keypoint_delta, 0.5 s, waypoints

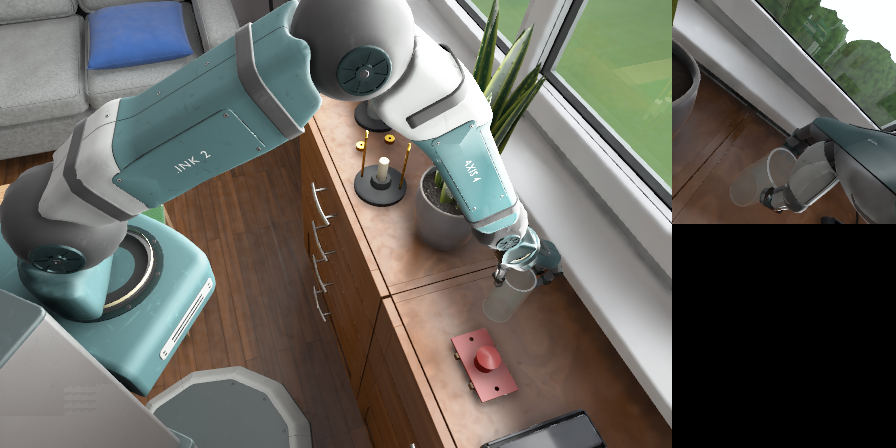R 344 694 400, 0 100 -1, 99 0 17, 51, tips 15 13 124, 21 79 125, 4 80 125. Base. Camera 810, 3 80 59, 100 -3 0

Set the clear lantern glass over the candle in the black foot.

R500480500515499502485499497t501513498i500490499m500495499 B500500500
